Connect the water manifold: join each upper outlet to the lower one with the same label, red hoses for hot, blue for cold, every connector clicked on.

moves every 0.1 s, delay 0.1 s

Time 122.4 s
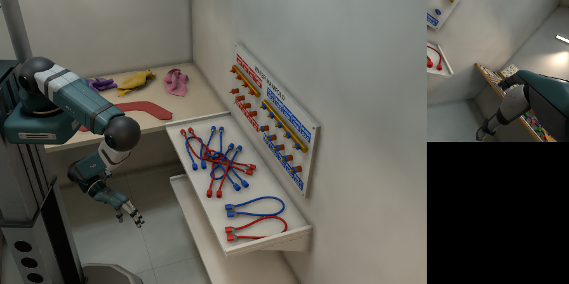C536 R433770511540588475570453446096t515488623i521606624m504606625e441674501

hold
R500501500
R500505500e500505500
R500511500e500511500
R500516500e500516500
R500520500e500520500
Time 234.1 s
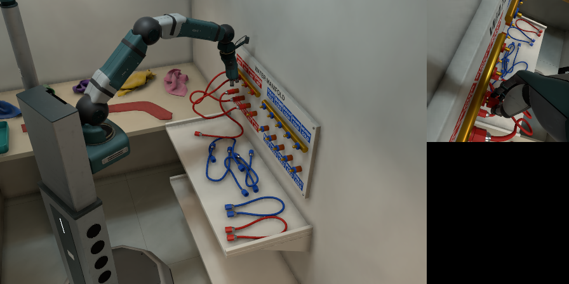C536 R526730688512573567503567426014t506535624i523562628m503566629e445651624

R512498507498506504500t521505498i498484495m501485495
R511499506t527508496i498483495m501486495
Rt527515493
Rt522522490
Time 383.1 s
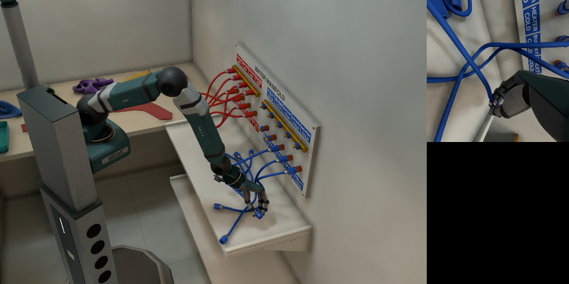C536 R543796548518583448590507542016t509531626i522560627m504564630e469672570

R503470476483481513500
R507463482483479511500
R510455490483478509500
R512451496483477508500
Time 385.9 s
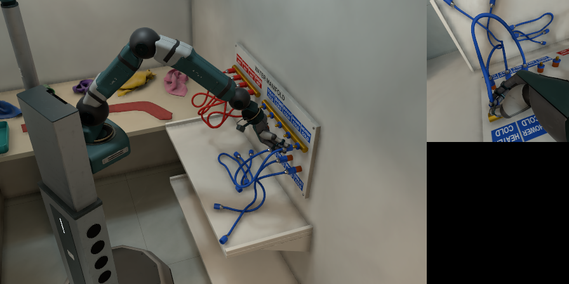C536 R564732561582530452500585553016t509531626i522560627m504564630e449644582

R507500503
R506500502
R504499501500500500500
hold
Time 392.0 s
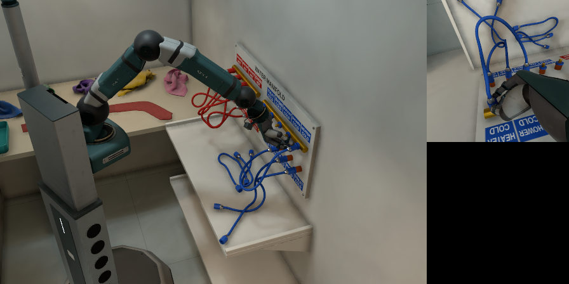C536 R569731563585530456494588548006t511535623i520564628m504549613e451646582

Rt508510497i500488497
Rt503504499i500495499
Rt500499500i500501500m500501500
Rt502496501i500503500m499503501
Rt504495500i500504499m499505501
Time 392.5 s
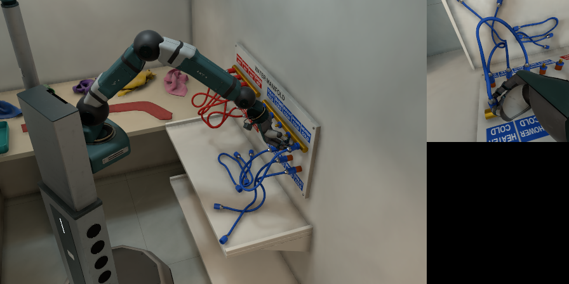C536 R568732562584530456493588548008t507535622i519565628m504549613e451646582

R499503497t506489501i500511497m498517507
R500503498t505489501i501509497m500524511
Rt504493502i501504499m500527512
R501504498500500501500t502497501i501498500m502530511
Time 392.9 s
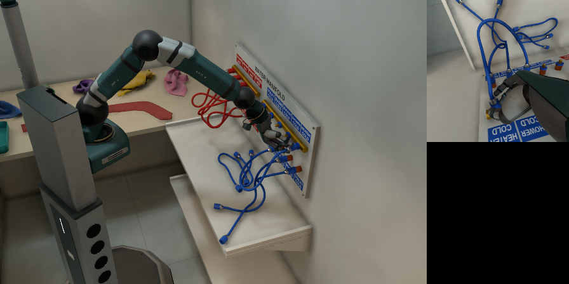C536 R568731562584530456494587548026t513525623i520574625m503557614e451646582

Ri501496500m503532510
R500501498m501502503
R488498504m500487500
R477498509502501499500m499484499
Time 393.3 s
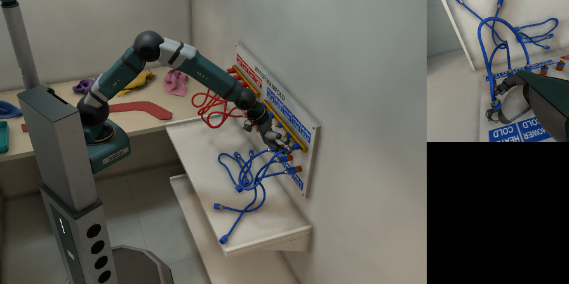C536 R568732561584531456493587548043t515522624i521572625m505588627e451646582

R466506517507507497500
R458516525514512496500
R459528532520517495500
R465537534524521494500
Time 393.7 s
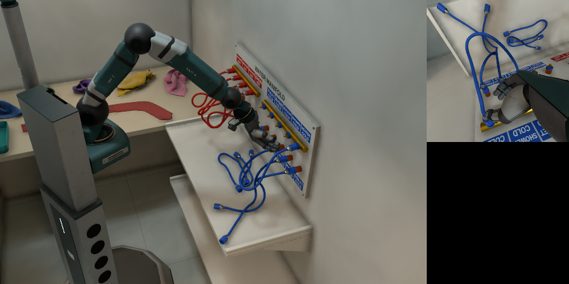C536 R555735568581533451501582557035t515522624i521572625m504572626e443640584

R468542535526522494500
R468542536527521494500
R468541539528519493500
R470539542528517493500
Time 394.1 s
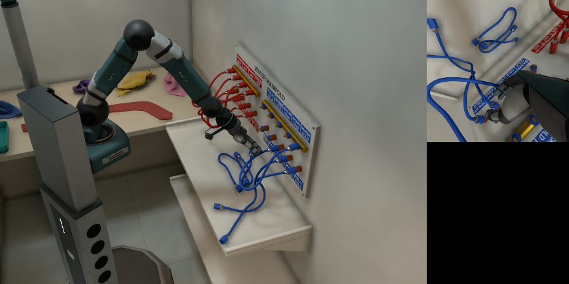C536 R540752582568546443528555578035t515522624i521572625m504572626e444640589

R471539544528514493500
R471538544528512493500
R470537545528510493500
R470537545529509494500
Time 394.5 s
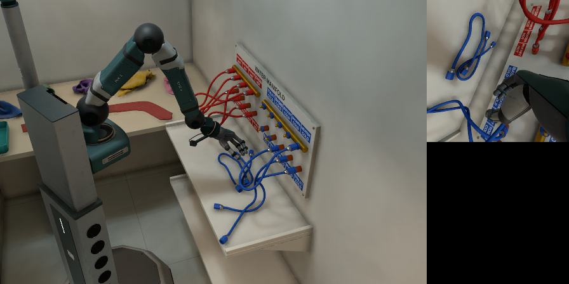C536 R525771601561563452552513584035t515522624i521572625m504572626e454649598

R470538545530508495500
R470538544531507497500
R470538544532505498500
R471537544532504499500
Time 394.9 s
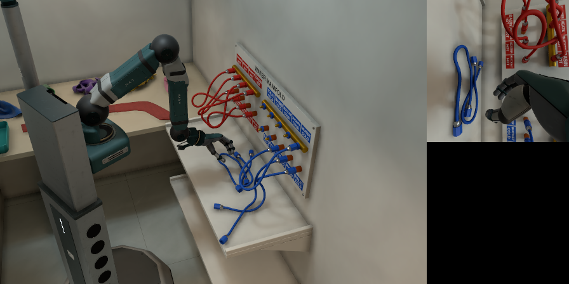C536 R513787620561576476561474575035t515522624i521572625m504572626e465667610

R479534545533504503500
R490529546532504508500
R511515543525505514500
R530501538517506518500
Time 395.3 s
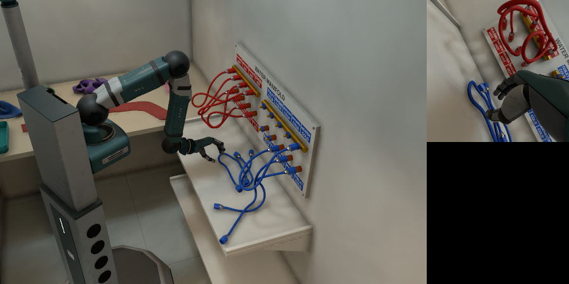C536 R505800637557582505567451555035t515522624i521572625m504572626e469682620

R534493529510506517500
R526492519506505513500
R514495510503503507500
hold
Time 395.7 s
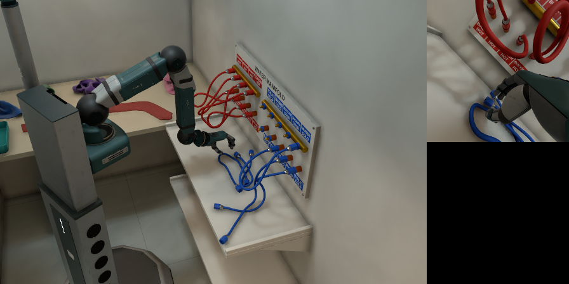C536 R517799650538591517582459541035t515522624i521572625m504572626e465676621

R501499501
hold
R500501500
R499512500499500500500
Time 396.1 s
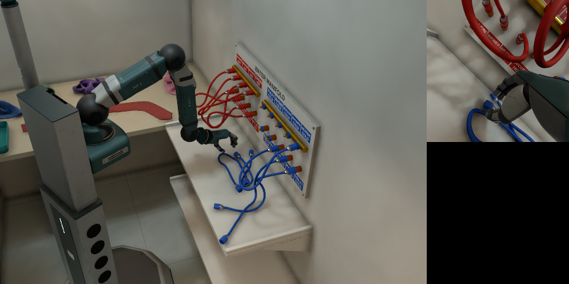C536 R518799651536592517583460539035t515522624i521572625m504572626e465675621

R499523502499499501500
R493525503
R486518503500498500500
R477509503500497499500
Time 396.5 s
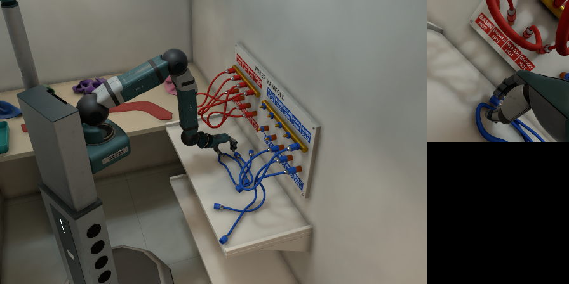C536 R517806652535592517583461541035t515522624i521572625m504572626e467681623

R471503503500496500500
R469501503500496500500
R469500502500496500500
R471497500500497500500
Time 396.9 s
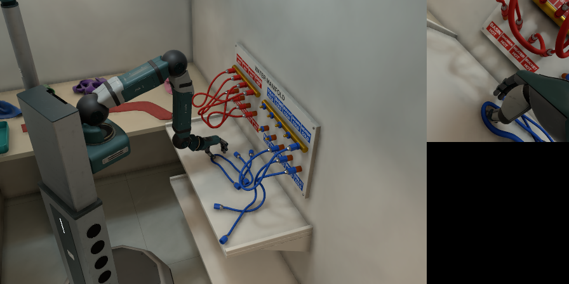C536 R506808653535592519580461545035t515522624i521572625m504572626e466683627

R474492500500497501500
R483483500t501500500
R495475498
R509481482493501499500
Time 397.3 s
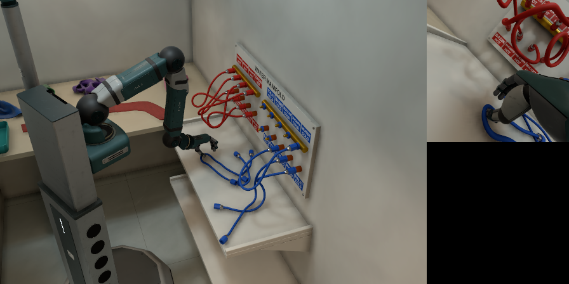C536 R496805653533592520579461548035t515522624i521572625m504572626e463679629

R520492462485501498500
R526499450481501499500
R527501446480501500500
R528501446481500500500
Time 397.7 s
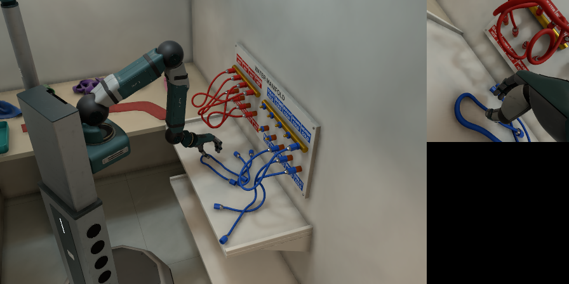C536 R502800639535594503579468553035t515522624i521572625m504572626e464671619

R528500446481500501500
R526500449483499502500
R523500454485499503500
R518500463488499503500
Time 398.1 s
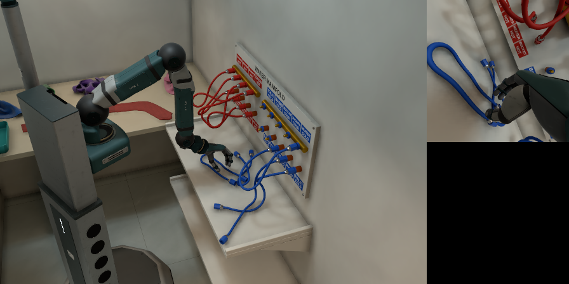C536 R513800617534592479579485560035t515522624i521572625m504572626e467667606

R514500473492499502500
R507500485496500501500
R503500494498500500500
hold
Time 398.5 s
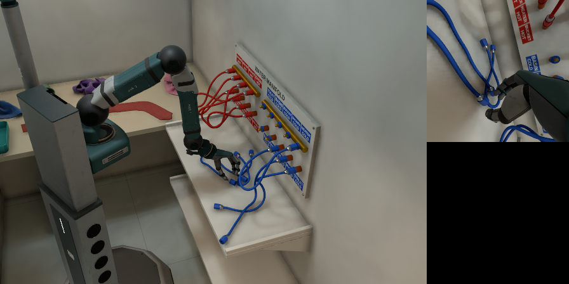C536 R519800605531589468578495562035t515522624i521572625m504572626e467666599

hold
R502514505499498499500m500499500
R504526510499496498500t500504499i500498499m500498499
R504526509499497498500t499500500i500501500m500499500
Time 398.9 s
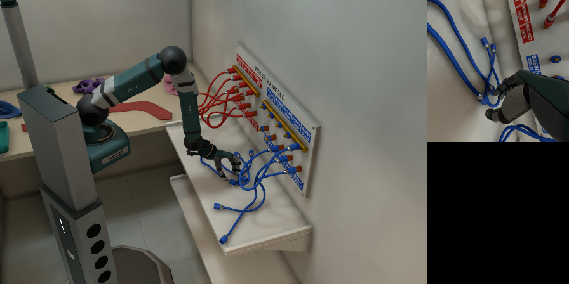C536 R520802605533589467577495563035t515522624i521572625m504572626e468668600

R502518504t500505499i500497500m500498499
R500509501t501510498i500494499m500496499
Rt501514497i500491498m500495498
Rt500496501i500502501m500501501
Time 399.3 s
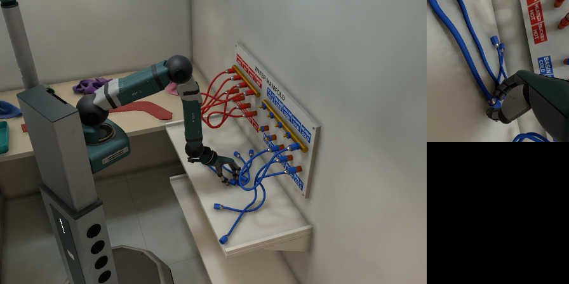C536 R521810607535588467576494565027t516527623i521569625m504569625e472677601

Rt499491502m500503501
Rt499503502i500491501m500491501
Rt499510500i500489500m500487500
Rt500511500i500489500
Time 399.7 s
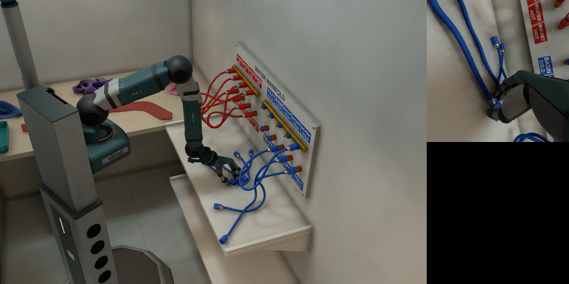C536 R521810608535588467576494565028t515526625i521568626m504568626e472677602

Rt500513499i500489499m500489499
Rt500520496i500487498m500485496
Rt501527493i499485496m500484495
Rt502533489
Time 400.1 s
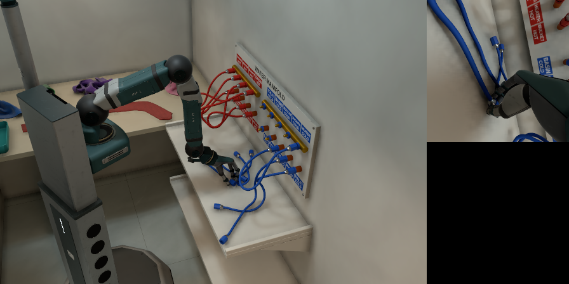C536 R521810608535588467576494565018t515528627i522560627m504561628e472676602

R499502499t501534488i499487496
Rt501535488
hold
hold
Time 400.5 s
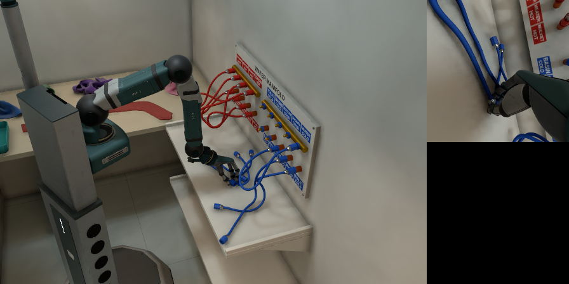C536 R521810608535588467576494565015t515531626i522561628m502561629e472676601

Rt500509496
Rt500511494
R500500500t500511493
R499491500t500520491
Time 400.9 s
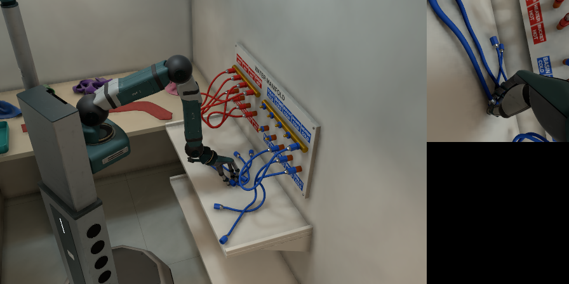C536 R521810608535588467576494565016t515528626i522558627m502559628e472676601

R500477500499499500500t501530488i499491497
R502461500497497501500t501535487
R504448499495496501500
R506441499493493502500
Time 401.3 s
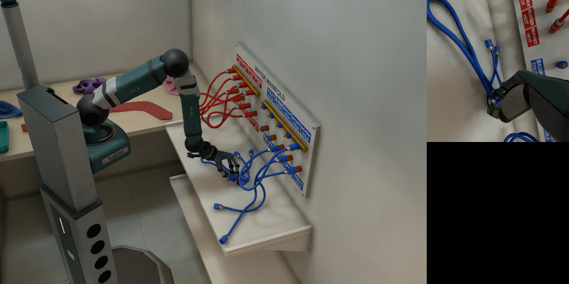C536 R521801608535587466574496567015t516530624i523559627m502559628e468668601

R509439499490491503500t503529488i498487496m502485493
R511438499489490504500i498486496m502484493
R512438499489489504500t502528489
R512438499488488503500t500528489m503484493
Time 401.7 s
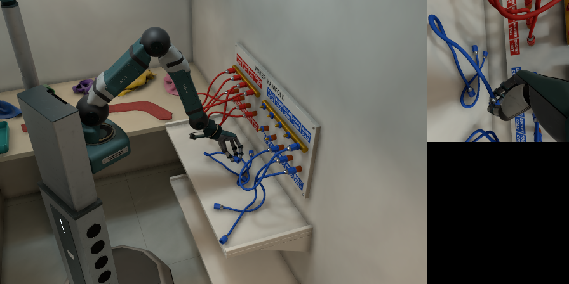C536 R524776607537584459566507575014t517532624i523562628m501561629e452648598

R513438499488488503500t499527489i498484495
R512439499489488504500t498527489
R512439498489488504500
R512438498489488504500
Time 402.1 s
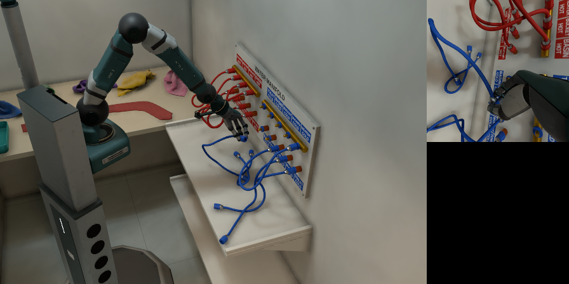C536 R530750607541578453551524583014t517533624i523562628m502562629e437636596

R512439498490488504500
R512439498490488504500
R512439498490487504500
R512439498490487504500
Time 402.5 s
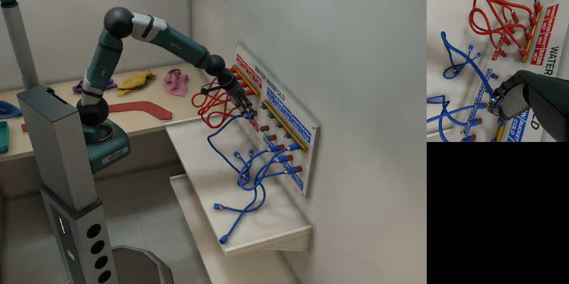C536 R535720606546572449532541586014t515533624i523562628m502562629e426630594

R512439498491487504500
R512439497491488504500
R512440497491488504500
R510449497493489503500
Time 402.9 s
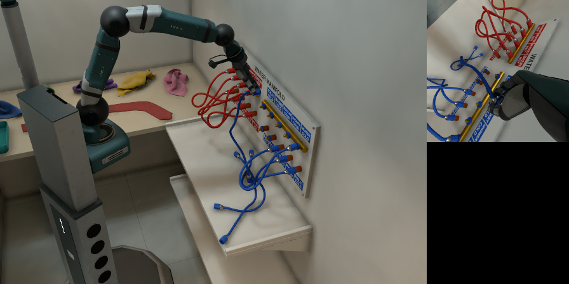C536 R540697606552568448515552584014t516533624i523562628m502562629e426630593

R507460497494491503500
R504478498
R502493498
R501499499500500500500
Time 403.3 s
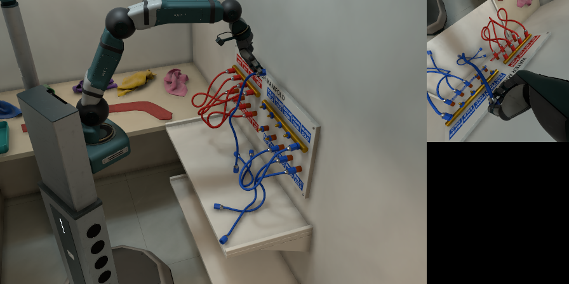C536 R543680606555566450502559581014t516533624i523562628m502562629e429632594

hold
hold
hold
hold
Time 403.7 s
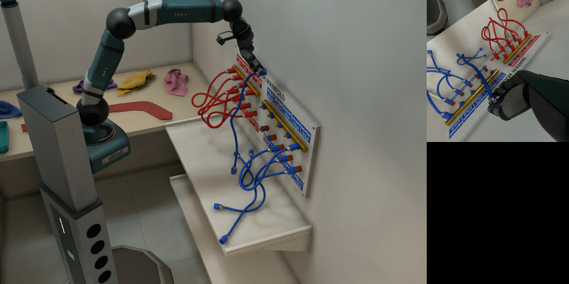C536 R543680605555566450502559580014t516533624i523562628m502562629e429632594

hold
hold
hold
hold
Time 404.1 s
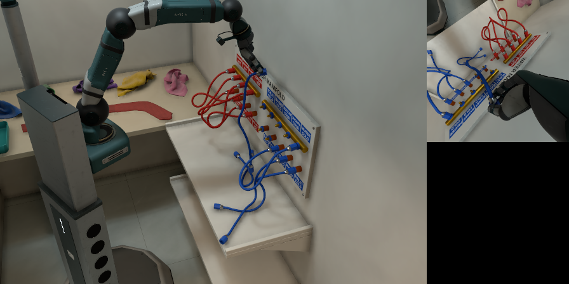C536 R543680605555566450502559581014t516533624i523562628m502562629e429632594

hold
hold
hold
hold
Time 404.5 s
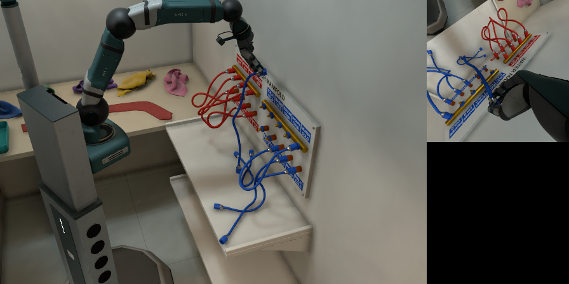C536 R543680605555566450502559581014t516533624i523562628m502562629e429632594

hold
hold
hold
hold
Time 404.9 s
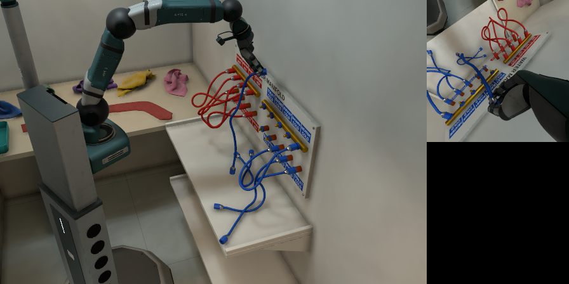C536 R543680605555566450502559581014t516533624i523562628m502562629e429632594

hold
hold
hold
hold
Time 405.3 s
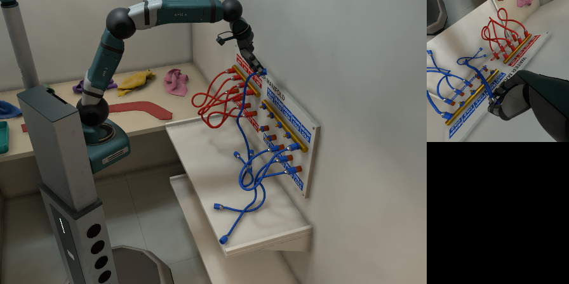C536 R543680605555566450502559581014t516533624i523562628m502562629e429632594

hold
hold
hold
hold
